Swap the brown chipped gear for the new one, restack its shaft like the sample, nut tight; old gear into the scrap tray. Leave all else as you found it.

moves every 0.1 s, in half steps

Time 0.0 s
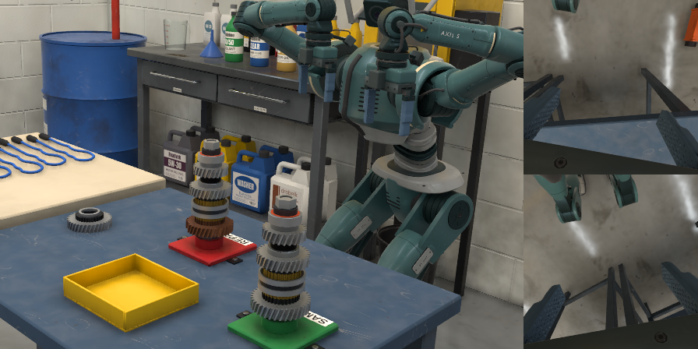C516 R538588714500600501548501412110e494546773 L568588627500600499547499412110e641546638

R500500500500500500480
R496502498502508496500
R492504496505518489500
R482510491506538477500
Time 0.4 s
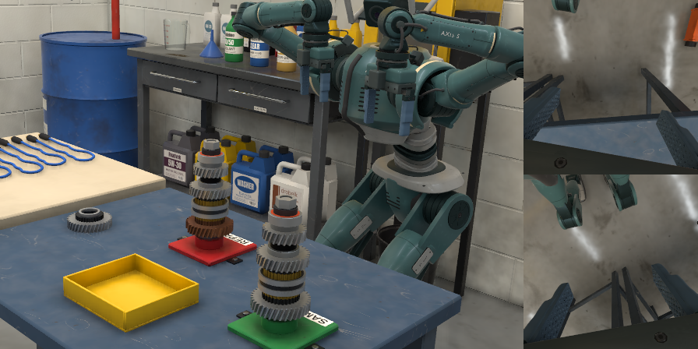C516 R537589713505600503539501408090e494547774 L568588627500600500547499412110e641546638

R473518485508562463500
R465528480509576453500
R461534476503582447500e460556552
R460534474494582446500
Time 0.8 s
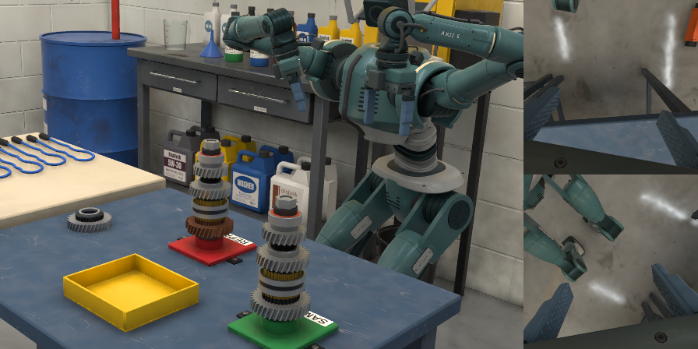C516 R530594708538592494485500401090e487557780 L568588627500600500547499412110e641546638

R456532472485584447500
R451532468477584448500
R449528465470582453500
R452524465466576461500
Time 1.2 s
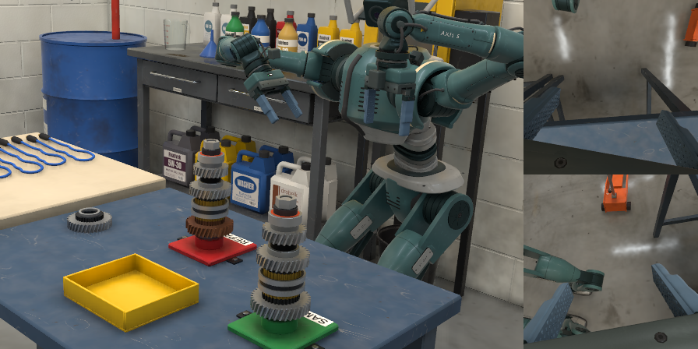C516 R520601701552570451432500427090e480572799 L568588627500600500547499412110e641546638

R455518466466566468500e499542580
R467510474474546479500e503522554
R481504484483524490500
R493500493492510496500
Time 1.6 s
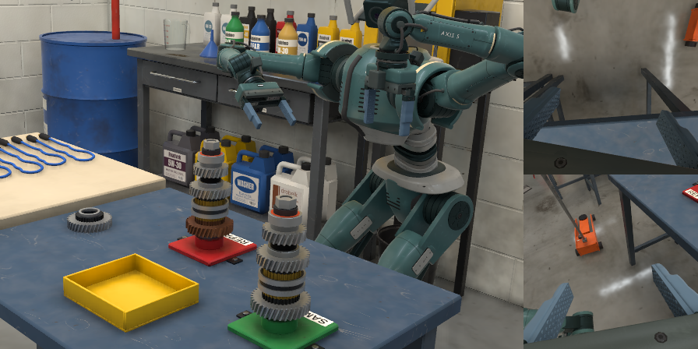C516 R514603697543554428414501449090e480578811 L568588627500600500547499412110e641547638

hold
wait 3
L502500499
L503500498501500502500
L506502498502500503500e509506499
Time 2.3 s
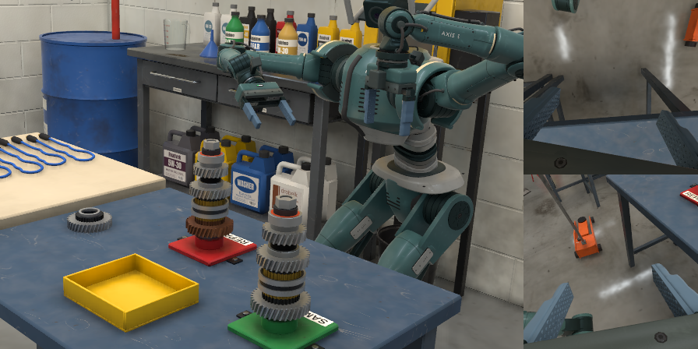C516 R514603697543553427414500450090e480579812 L568588627500600500547500412110e641547638

L508502497505500504500e514508500
L511504498506502505500e514512500
L511504498507502507500e519520499
L512506499507502507500e519522499
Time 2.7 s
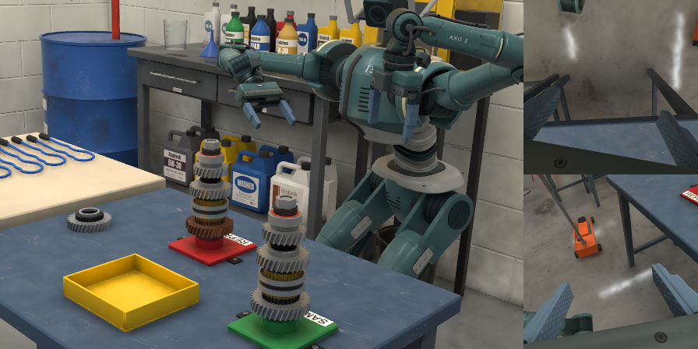C516 R514603697543553427414500450090e480578812 L570588626497600503546504411110e644550638

L512506499507502507500e519522499
L512508499508504509500e519530496
L510510500511506512500e521536495
L507512503513508513500e518538495
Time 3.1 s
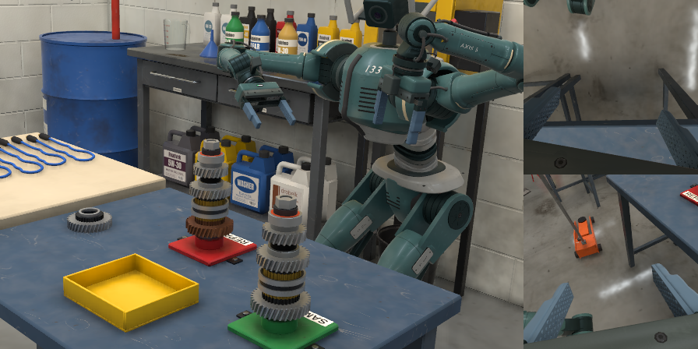C516 R514603697543553427414500450090e480578812 L572590626489599511543514411110e649556637

L503512505513510513500e514542493
L500512507512512514500e512544492
L496514512512514514500e509544492
L491514516513516515500e503544491
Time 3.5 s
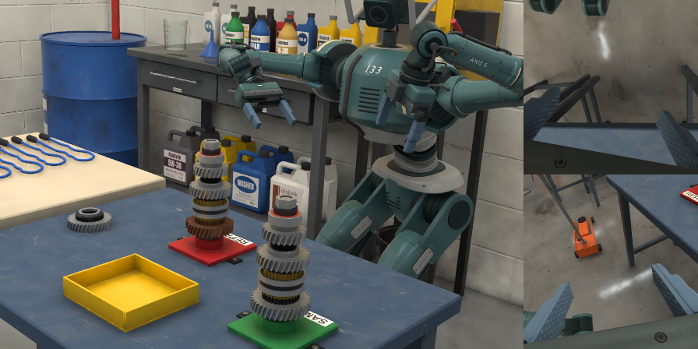C516 R514603697543553427414500450090e480578812 L572593628481596521533526409110e651565635

L486512519513520515500e495548486
L479510522511522516500e489548484
L475508527511526516500e479546480
L470506530511528516500e475540481
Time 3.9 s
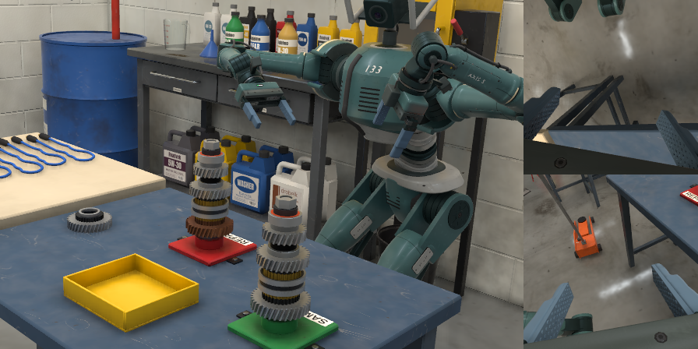C516 R514603697543553427414500450090e480578812 L569595632475592531518536408110e649575632

L467502533509530516500e469538480
L464498537506532515500e462534480
Re502498499 L461492542504534517500e456526479
L460488544501536516500
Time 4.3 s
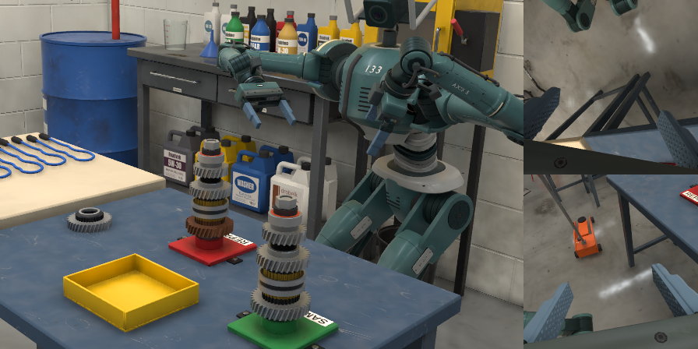C516 R514603697543553427414500450090e480578812 L562595639473586542492542410110e641582628

L461486546500538514500
L462484548496538512500e436518478
L464480547493536512500
L470476548491536511500
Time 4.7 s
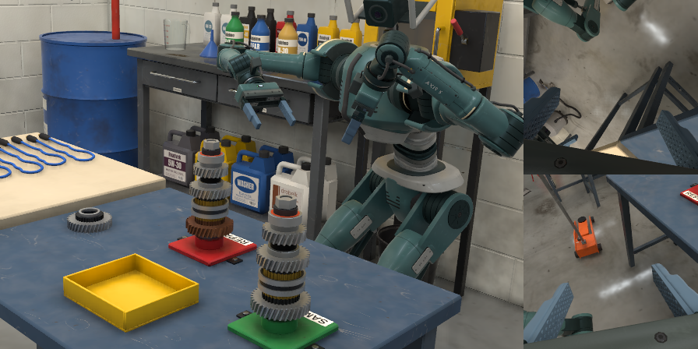C516 R514603697543553427414501450090e480579812 L554592649477585548464539415110e628586624

L472478548490538510500
L476476546487536506500
L479474544485534506500
L483476539483532504500
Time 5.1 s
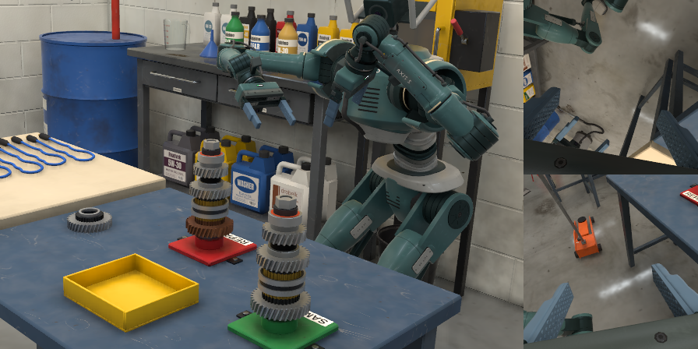C516 R514603697543553427414500450090e480578812 L547586660485588545438528426110e610587622

L488478535482530502500
Re500502500 L491478533479528502500e528372505
L493478529479524502500e577314517
L499478523478522503500e570326525
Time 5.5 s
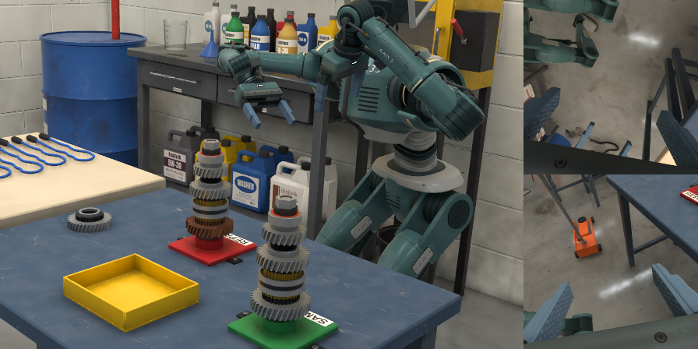C516 R514603697543553427414501450090e480579812 L545582666492593537426519435110e605575622

L501476519477522501500e543358531
L501474516474520501500e527384532
L503478512476516500500e509418530
L504482509480512499500e500444524
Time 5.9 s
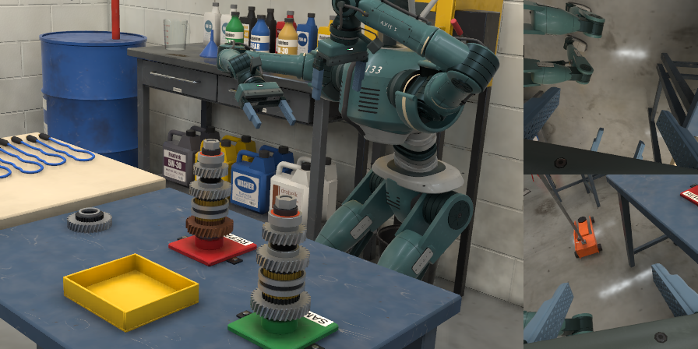C516 R514603697543553427414500450090e480579812 L545578670497598520417508446110e610552628

L503484505484510499500e500456522
L505486504484508499500e502458521
L504488502484506499500e504462519
L506488501486504497500e504466519
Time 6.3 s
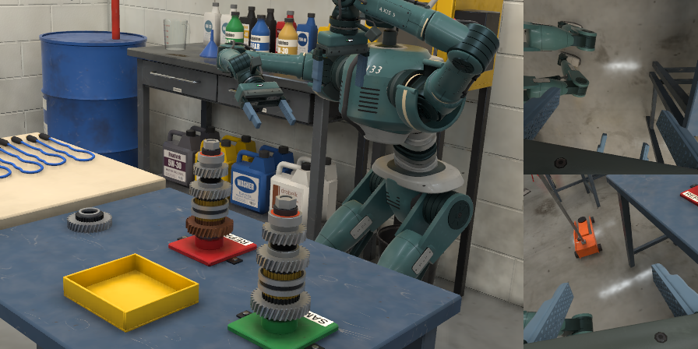C516 R514603697543553427414500450090e480579811 L546574671499600509413503450110e610543633

L506490501489504498500e505474518
L504492499490502500500e506478515
L503494498493502500500e505482511
L502494499494502499500
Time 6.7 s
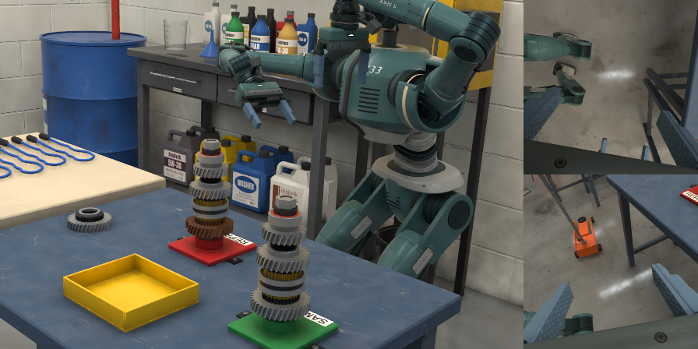C516 R514603697543553427414500450090e480579812 L547573671500600501413500452110e611538636

hold
hold
hold
B501501500
B505504499
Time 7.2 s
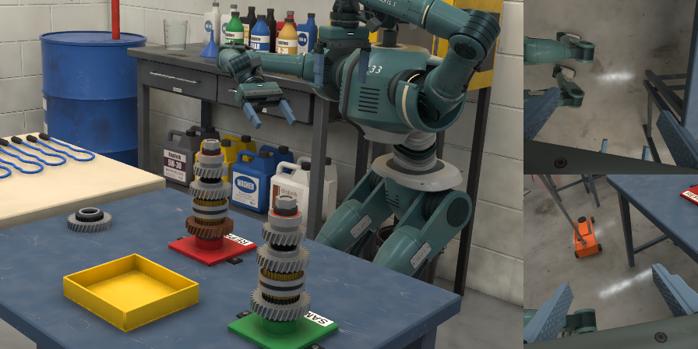C516 R514603697543553427414500450090e480579811 L547572671500600500412500452110e611538636

B512510498
B520517498
B527523497
B534528496
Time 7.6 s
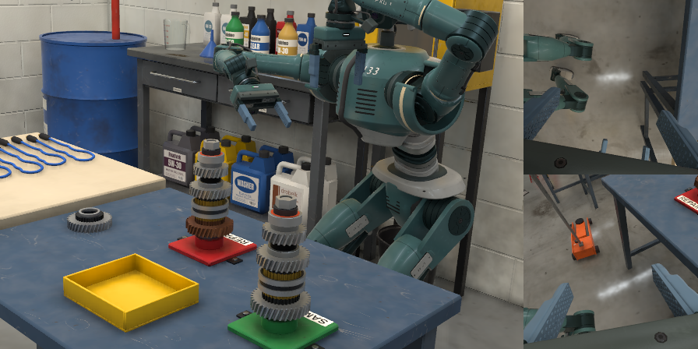C516 R511603690542553426413500450090e477579803 L544572664500600500412500453110e607538627

B539532495
B542534495
B544536494
B544536494
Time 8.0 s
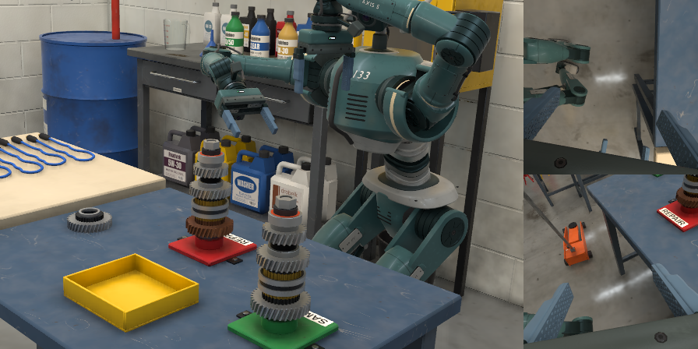C516 R500603669541553426412500452090e469579785 L533572643500600500411500454110e596538607

B542535495
B539533495
B536530495
B531525496
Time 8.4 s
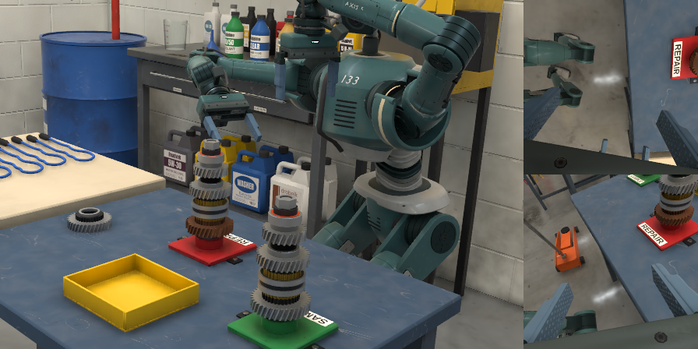C516 R492603652540553425412500453090e462579766 L524572625500600500411500455110e586538586

B525520497
B517514498
B509507499
hold
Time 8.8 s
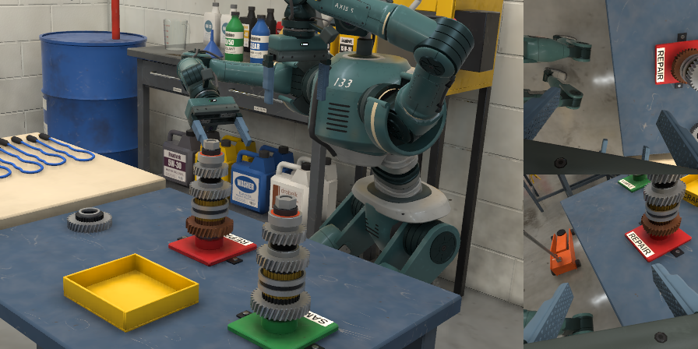C516 R486603641540553425411501453090e458579758 L518572614500600500410500456110e580538577

hold
hold
hold
hold
hold
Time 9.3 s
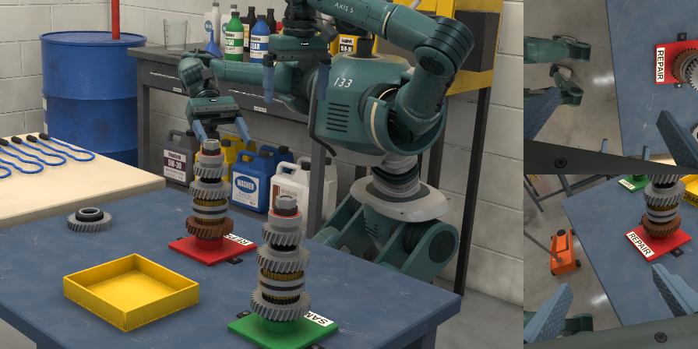C516 R486603642540553425411500454090e458579758 L518572615500600500410500456110e580538577

R493504488497502500500 L488498491500510500460
R484512469493504498500 L470498480500526500460
R470522443487506492500 L444496462500546500460
R458528421480508490500 L423494448500564503460e448508501
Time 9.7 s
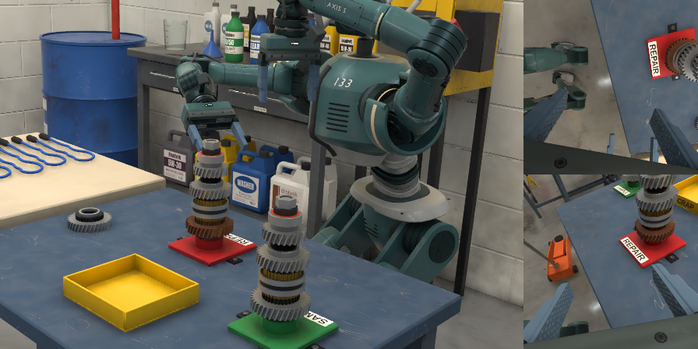C516 R483605636539548421410500456090e457583754 L512572610500600500404500473090e576539577

R452534409477510490500 L412492439500576503460e439508506
R452532406477512490500 L409494436500582503468e432510509
R458528411478512491500 L407498432498584501500e427514512
R468522421481510494500 L410502433498582501500e428514517
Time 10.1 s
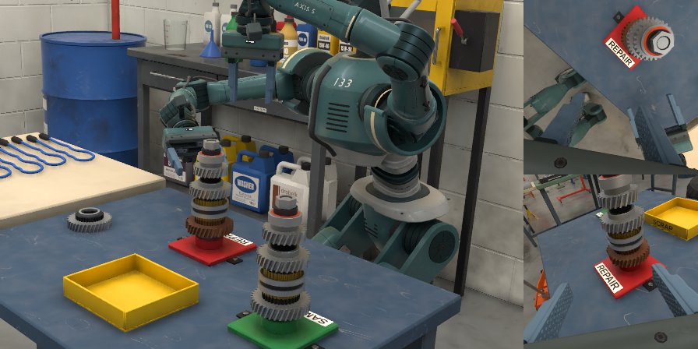C516 R473611617536532412407500462090e458597740 L494570597500600500404500529054e562541578

R482512446486506495500 L418510441500574503500e435516516
R492504473493504498500 L434518452500562503500e448516514
R498500491 L459516468498542501500
L481510484498522501500
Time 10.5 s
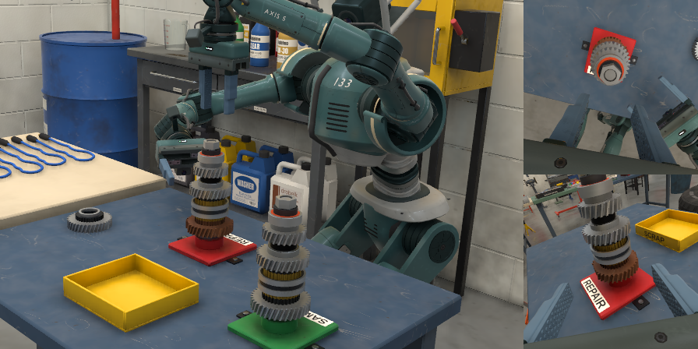C516 R471613609534526410406500465090e459602734 L480573587501600501426500567049e550544582

hold
L499502498
hold
hold
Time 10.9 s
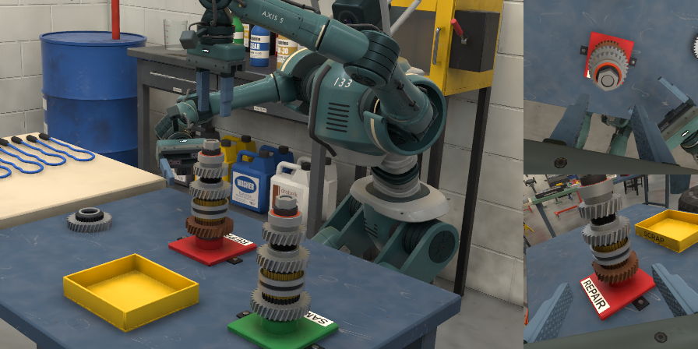C516 R471613609534526409406500465090e459602734 L479574587500600500428500569049e550545582

L499514496
L498530491498500501500
L496552485
L495564484
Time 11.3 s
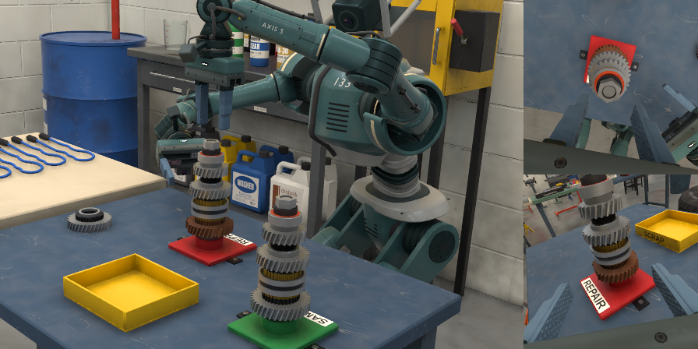C516 R471613609534526410406500465090e459602734 L479582584500600499428500570049e551547579

L495556486
L498540494
L500520500
hold
